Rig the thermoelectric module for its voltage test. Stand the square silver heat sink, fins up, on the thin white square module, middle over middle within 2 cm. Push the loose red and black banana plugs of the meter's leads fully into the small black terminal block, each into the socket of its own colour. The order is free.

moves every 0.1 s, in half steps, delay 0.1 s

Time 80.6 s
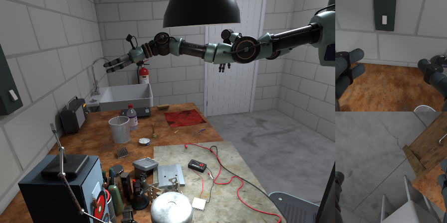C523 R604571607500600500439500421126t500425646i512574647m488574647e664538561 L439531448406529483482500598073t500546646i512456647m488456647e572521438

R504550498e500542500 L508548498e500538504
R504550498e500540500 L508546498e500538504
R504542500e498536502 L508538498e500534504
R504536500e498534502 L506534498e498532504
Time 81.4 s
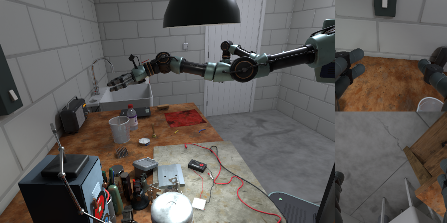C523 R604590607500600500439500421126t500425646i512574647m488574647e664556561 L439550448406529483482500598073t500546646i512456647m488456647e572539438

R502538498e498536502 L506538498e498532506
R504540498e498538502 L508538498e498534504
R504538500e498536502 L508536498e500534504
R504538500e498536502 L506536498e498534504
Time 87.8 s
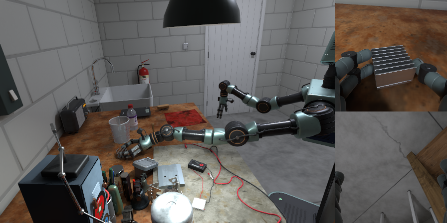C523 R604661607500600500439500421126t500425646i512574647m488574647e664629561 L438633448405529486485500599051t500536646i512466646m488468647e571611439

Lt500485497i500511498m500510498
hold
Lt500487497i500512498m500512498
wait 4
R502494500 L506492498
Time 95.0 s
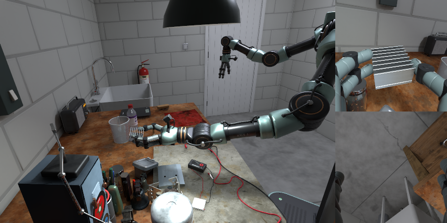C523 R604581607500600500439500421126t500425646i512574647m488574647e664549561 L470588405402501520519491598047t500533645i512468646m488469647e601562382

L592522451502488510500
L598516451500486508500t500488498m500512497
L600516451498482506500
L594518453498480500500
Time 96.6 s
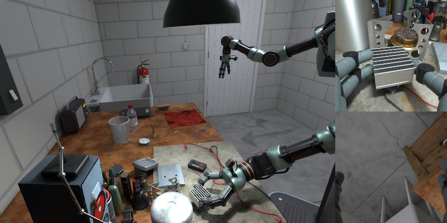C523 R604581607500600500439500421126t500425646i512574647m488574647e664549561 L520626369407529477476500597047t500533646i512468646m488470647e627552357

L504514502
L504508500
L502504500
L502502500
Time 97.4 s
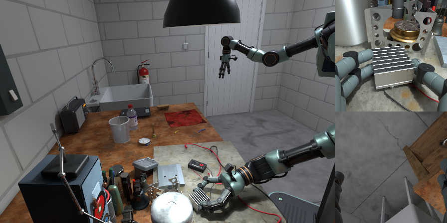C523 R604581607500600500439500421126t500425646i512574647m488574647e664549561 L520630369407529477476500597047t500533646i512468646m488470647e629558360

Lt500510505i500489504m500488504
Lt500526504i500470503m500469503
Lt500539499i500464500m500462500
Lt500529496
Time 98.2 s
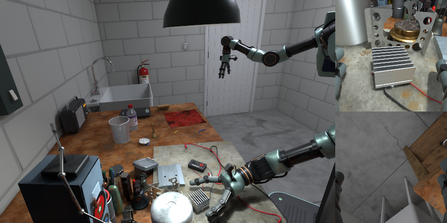C523 R604581607500600500439500421126t500425646i512574647m488574647e664549561 L520630369407529477476500597126t500573646i512428647m488428647e629558360

L502496500t500497500i500504500m500503500
L502486500t500487500i500513500m500512500
L504472500t500488500m500512500
L506454502t500490500i500511500m500511500
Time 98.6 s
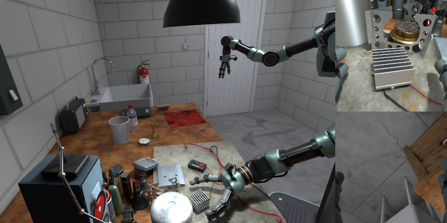C523 R604581607500600500439500421126t500425646i512574647m488574647e664549561 L520628369407529477476500597115t500567646i512435647m488435647e628557360

L508438508t500493500i500512500m500511500
L509426526t500494500i500512500m500512500
L512420546498504502500t500495499i500512500m500512500
L494430564496516510500t500494499i500512495m500512497
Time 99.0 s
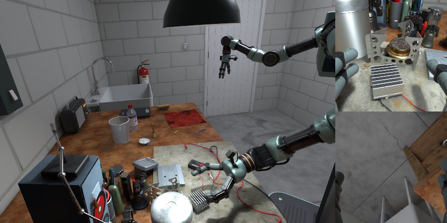C523 R604581607500600500439500421126t500425646i512574647m488574647e664549561 L522616372407529477476500597092t500558646i512449647m488448647e621542354

L464448573493534518500t500493499i500512491m500512492
L445464578489546520500t500491500i500513485m500513487
L443476582486550514500t500490498i500512488m500512487
L447490588482552505500t500490494i500511492m500511491
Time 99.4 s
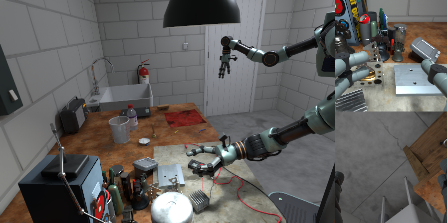C523 R604581607500600500439500421126t500425646i512574647m488574647e664549561 L514606388402518500500505600067t500549645i512466635m488465637e615537354

L453500588480550497500t500490491i500510498m500510496
L457506587476550489500t500489488i500512500m500509499
L457506585475548483500t500489489i500510500m500511499
L463504579473546477500t500491493i500505500m500505500
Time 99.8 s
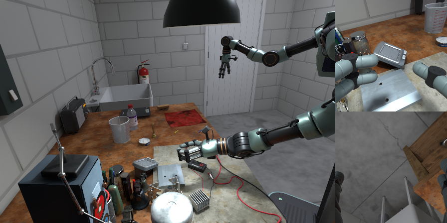C523 R604581607500600500439500421126t500425646i512574647m488574647e664549561 L503607407408524531535518592040t500535634i512479631m488477631e615545358

L470498573473542475500t500493497i500503500m500505500
L476490569471540475500t500494500
R504498500 L484488564467536473500t500494500
L494492556463532473500t500493500
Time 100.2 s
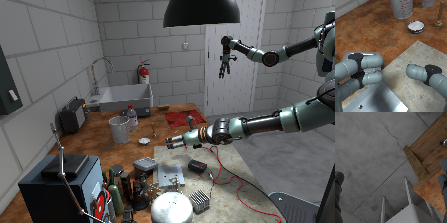C523 R604581607500600500439500421126t500425646i512574647m488574647e664549561 L497607423426546548563526573026t500526630i512483631m488483631e608548363

L500496554461530473500t500494500
L510506554461528473500t500497500
L518514557459526471500t500499499i500502499m500502499
L528524557459524469500i500501500m500501500
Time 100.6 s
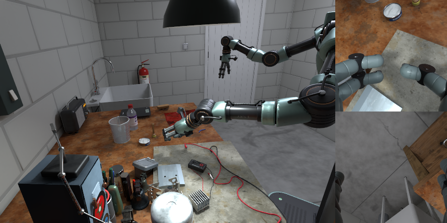C523 R604581607500600500439500421126t500425646i512574647m488574647e664549561 L497609434447572545582529550019t500520630i512483631m488483631e602554373

L532528557459522467500t500497499i500503499m500503499
L536536557459520465500t500498500i500499500m500499500
L538540555461518465500i500499500
L544544555461518465500t500500501
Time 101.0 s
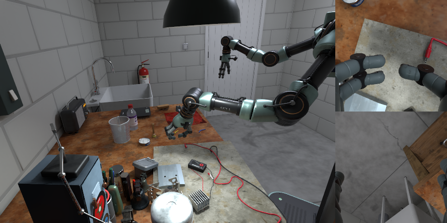C523 R604581607500600500439500421126t500425646i512574647m488574647e664549561 L504616445472592528594519529016t500518629i512484630m488485630e595565394

L546546552459518465500
L543536541465516471500
L537524533473514479500
L525516517482508487500
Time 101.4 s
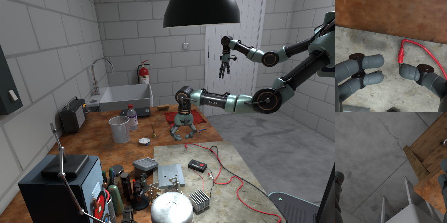C523 R604581607500600500439500421126t500425646i512574647m488574647e664549561 L512625454496600505599503515018t500518630i512484631m488483630e589567420

L512512504
L504508498498500500500
hold
hold
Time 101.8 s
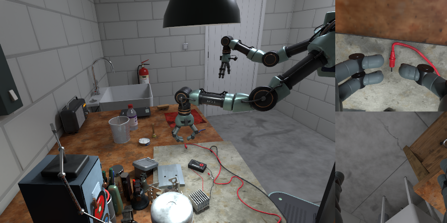C523 R604581607500600500439500421126t500425646i512574647m488574647e664549561 L514627456500600500599500512018t500518630i512484631m488483630e589566426

hold
hold
hold
L506496498
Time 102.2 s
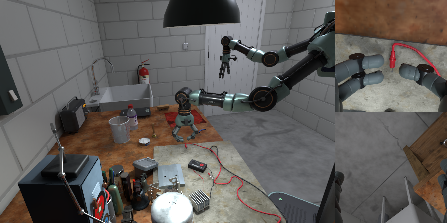C523 R604581607500600500439500421126t500425646i512574647m488574647e664549561 L514628456500600500599500512018t500518630i512484631m488483630e589567426

hold
hold
hold
L502510500
L502526500
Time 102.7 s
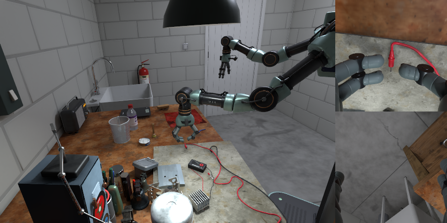C523 R604581607500600500439500421126t500425646i512574647m488574647e664549561 L515628455500600500599500512018t500518630i512484631m488483630e589567426

L504534500
L502532500500498500500
L504524500
L504516500
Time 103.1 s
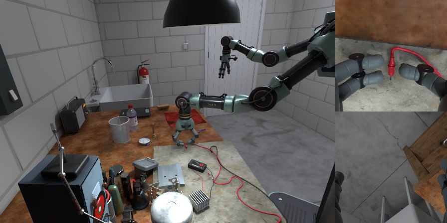C523 R604581607500600500439500421126t500425646i512574647m488574647e664549561 L514634456500600500599500513018t500518630i512484631m488483630e589567427

L504506500
hold
L504498498
hold
hold
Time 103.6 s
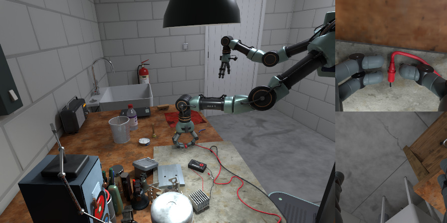C523 R604581607500600500439500421126t500425646i512574647m488574647e664549561 L515637456500600500599500513018t500518630i512484631m488483630e589567428

hold
Lt500494500i500505500m500505500
hold
Li500505500
Lt500496500i500505500m500505500
Lt500497500i500505500m500505500
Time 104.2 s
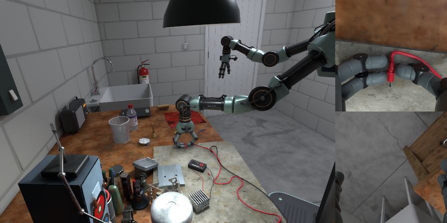C523 R604581607500600500439500421126t500425646i512574647m488574647e664549561 L515637456500600500599500513008t500513630i512488631m488487630e589567428

L502498500t500502500i500502500m500505500
Lt500499498i500501499m500501499
L504500500t500496497i500503498m500502498
Lt500493495i500504497m500502497
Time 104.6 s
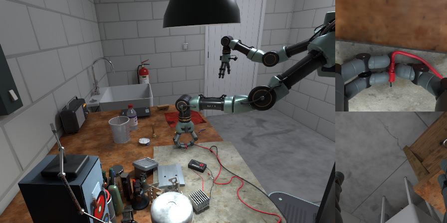C523 R604581607500600500439500421126t500425646i512574647m488574647e664549561 L514637456500600500599500513006t500513630i512490631m488491631e589567428

Lt500494497m500503498
Lt500494497i500505497m500504498
L502500500m500505498
Li500505498
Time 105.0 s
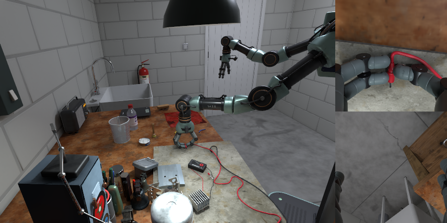C523 R604581607500600500439500421126t500425646i512574647m488574647e664549561 L515637456500600500599500513003t500511628i512491630m488490630e589567428

hold
hold
hold
L504492500t500491495i500508496m500507497
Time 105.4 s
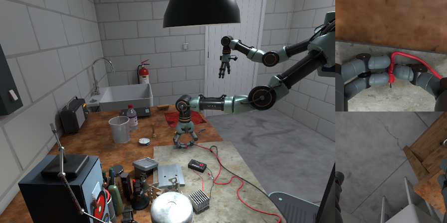C523 R604581607500600500439500421126t500425646i512574647m488574647e664549561 L515637456500600500599500513003t500511628i512491630m488491630e589566429

L504482500t500487491i500512493m500511494
L500462498502500502500t500486491m500512494
L496444496506498504500i500513493
L486430492520492515500
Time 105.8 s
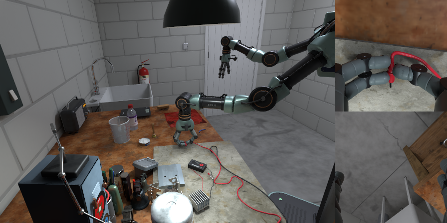C523 R604581607500600500439500421126t500425646i512574647m488574647e664549561 L514632456499600501599501513001t500510628i512492630m488491630e589567427

L476428489531486523500t500486490m500512493
L478442485539484529500
L484458487539484531500
L494480486539484531500
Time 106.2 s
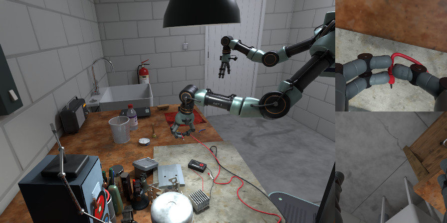C523 R604581607500600500439500421126t500425646i512574647m488574647e664549561 L509620454482596521596513524001t500510629i512493630m488491630e592569412

L500494486541484529500
L507506482541484529500
L509508480541482527500
L513508476541480527500
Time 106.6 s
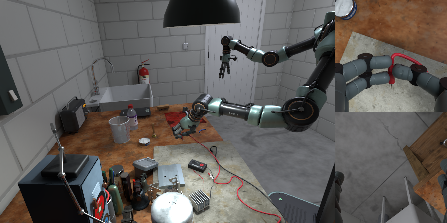C523 R604581607500600500439500421126t500425646i512574647m488574647e664549561 L509619452459581542588524540001t500510629i512493630m488491630e601569391

L517506475543480525500
L523504473543480525500t500487492i500511494m500511494
L527502473541480525500t500486490i500512493m500512493
L531500473537478525500
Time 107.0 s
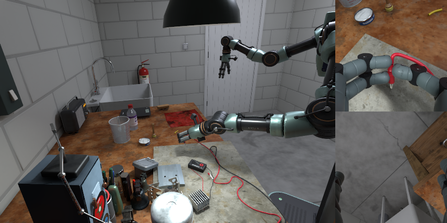C523 R604581607500600500439500421126t500425646i512574647m488574647e664549561 L511620447440557556577524559001t500510629i512493630m488491630e612565376

L537498471535478523500
L539498467531478521500t500487492i500511494m500511494
L543498463529476521500t500486491m500512494
L549498462531474521500t500485490i500512493m500513493
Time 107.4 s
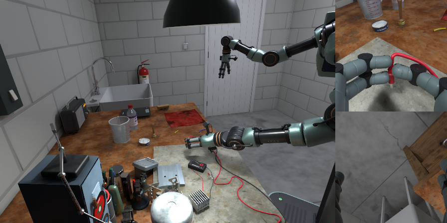C523 R604581607500600500439500421126t500425646i512574647m488574647e664549561 L518620440424533555563519576001t500510629i512493630m488491630e622565369

L555498460531470521500
L560502454531466519500
L558504450529462517500
L548506450526464513500
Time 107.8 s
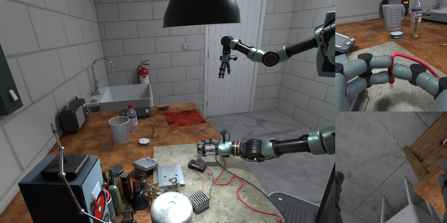C523 R604581607500600500439500421126t500425646i512574647m488574647e664549561 L528620431410511542542508590000t500510629i512493630m488491630e635569368

L520508451516478509500
L494506452
L477500455
L477498457
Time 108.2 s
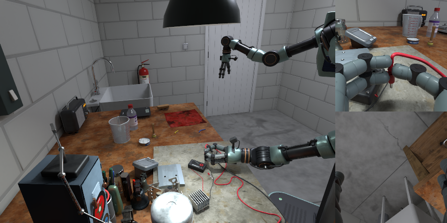C523 R604581607500600500439500421126t500425646i512574647m488574647e664549562 L531621420405503530530501595000t500510629i512493630m488491630e641572370

L483498463
L489498470
L493496480
L494498486
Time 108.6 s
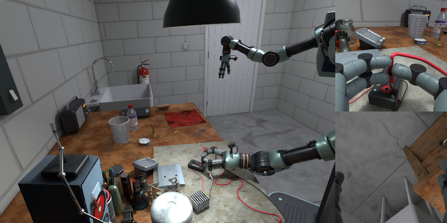C523 R604581607500600500439500421126t500425646i512574647m488574647e664549561 L527622413405503530530501595000t500510629i512493630m488491630e637569367

hold
hold
hold
L504498504496500502500
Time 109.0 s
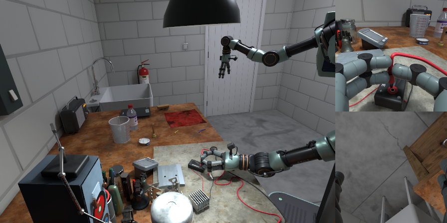C523 R604581607500600500439500421126t500425646i512574647m488574647e664549561 L526622412405503530530501595000t500509629i512493630m488491630e636568367

L502498506492500504500
L502500506
L502504502
L504506500
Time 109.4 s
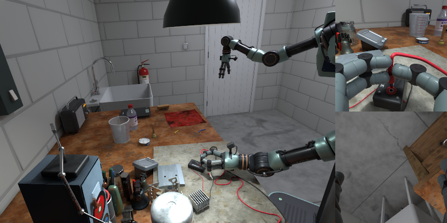C523 R604581607500600500439500421126t500425646i512574647m488574647e664549561 L526622413405503530530505595000t500509629i512493630m488491630e637569368

L504506500
L504506500
L502506500
L502504500
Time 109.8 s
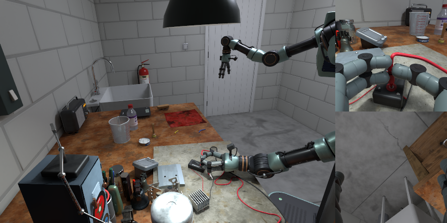C523 R604581607500600500439500421126t500425646i512574647m488574647e664549561 L526624412405503530530504595000t500509629i512493630m488491630e637570369

hold
hold
hold
L502508500
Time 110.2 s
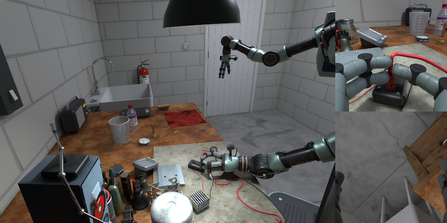C523 R604581607500600500439500421126t500425646i512574647m488574647e664549561 L526624413405503530530504595000t500509629i512493630m488491630e637571369

L502514500
L502518498
L504518498
L504522498
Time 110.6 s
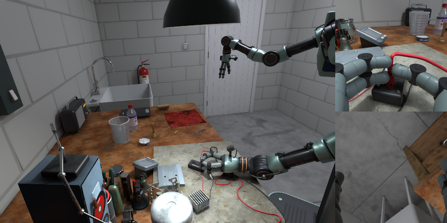C523 R604580607500600500439500421126t500425646i512574647m488574647e664549561 L526625413405502530530505595000t500509629i512493630m488491630e637572371

L502524498
L502516498
L502514496
L502506496
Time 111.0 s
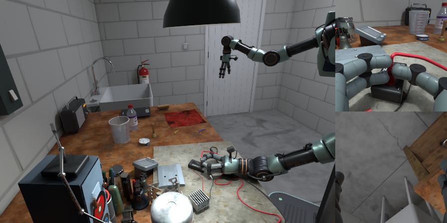C523 R605580607500600500439500421126t500425646i512574647m488574647e664549562 L526626413405502530530505595000t500509629i512493630m488491630e637573372

L502496496
hold
L502496498
L504496498500500500500
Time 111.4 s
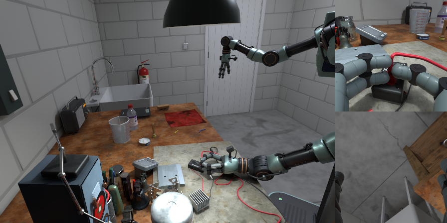C523 R604581607500600500439500421126t500425646i512574647m488574647e664549562 L526626413405503530530504595000t500509629i512493630m488491630e637572371

hold
L502496500
hold
hold
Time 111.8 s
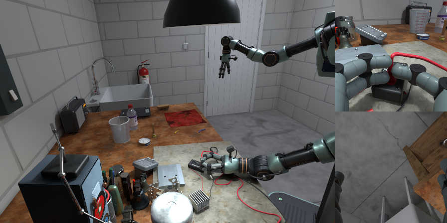C523 R604581607500600500439500421126t500425646i512574647m488574647e664549562 L526626412405503530530504595000t500509629i512493630m488491631e637572371

Lt500490493i500508495m500509495
Lt500500498i500499498m500500498
Lt500507501i500492500m500494500
Lt500508501i500491500m500493500
Lt500507501i500492501m500493501
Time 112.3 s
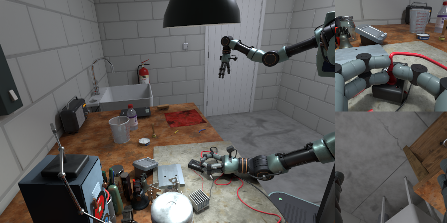C523 R604581607500600500439500421126t500425646i512574647m488574647e664549561 L526626412405503530530504595005t500512629i512490630m488490630e637572371

Lt500503500i500496500m500496500
Li500499500m500499500
Li500501500
hold
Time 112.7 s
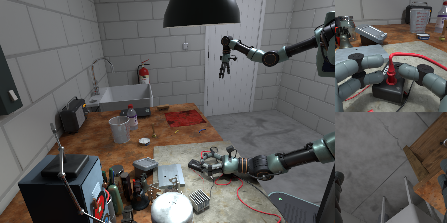C523 R604581607500600500439500421126t500425646i512574647m488574647e664549561 L526626412405503530530504595017t500518630i512483630m488484631e637572371

hold
L512496496i500499500
L522492493i500499500
L538480489
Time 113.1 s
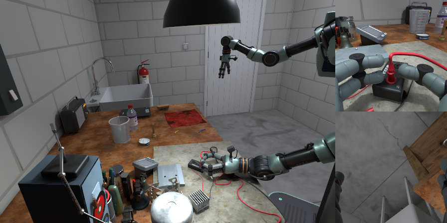C523 R604581607500600500439500421126t500425646i512574647m488574647e664549561 L527626412405504530530504595017t500518630i512484631m488484630e638572370

L546466488502500502500
L536444495504504500500
L514432510502512498500
L485452538490524490500
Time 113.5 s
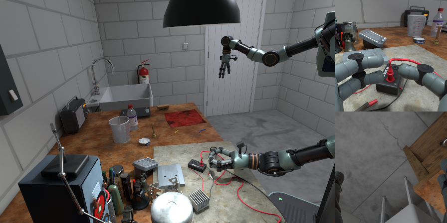C523 R604580607500600500439500421126t500425646i512574647m488574647e664549561 L535618411405503532532503595017t500518630i512483631m488484630e640564362

L464484557479532483500
L458498569473538479500
L462498573471540479500
L470496573469538477500
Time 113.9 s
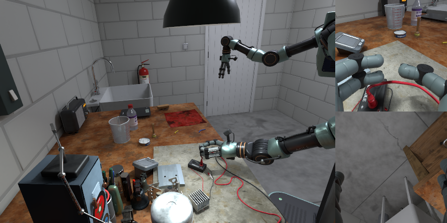C523 R604581607500600500439500421126t500425646i512574647m488574647e664549562 L528615423417521551554511583017t500518630i512483631m488484630e627552357

L478494573465536477500
L486494568463534477500
L492494562461530477500
L500492552459528475500
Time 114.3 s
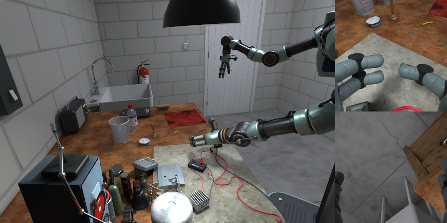C523 R604581607500600500439500421126t500425646i512574647m488574647e664549561 L523615438436547561575519564017t500518630i512483631m488484630e615547359

L509490538459524475500
L517488527457522475500
L523488517455520474500
L532494509455520474500
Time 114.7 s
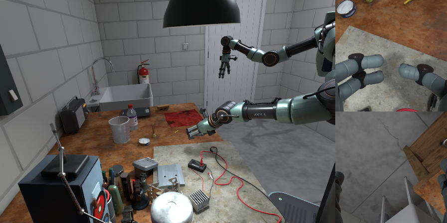C523 R604581607500600500439500421126t500425646i512574647m488574647e664549561 L525614445457574552588520544017t500518630i512483631m488484630e608548363

L538500505455520472500
L540514501455520472500
L544530499455518474500
L550544498455516474500
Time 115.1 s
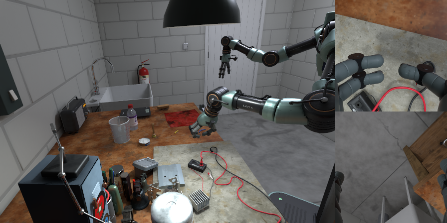C523 R604581607500600500439500421126t500425646i512574647m488574647e664549561 L532617445478593530596514525017t500518630i512483631m488484630e606559374

L554548498455514472500
L550538500463510475500
L540526501475506481500
L526520499484504489500
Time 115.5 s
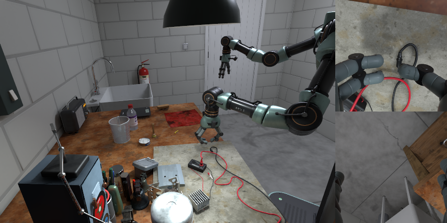C523 R604581607500600500439500421126t500425646i512574647m488574647e664549561 L542625445497600504599502514017t500518630i512483631m488484630e607574392

L512514498
L504508498
hold
hold
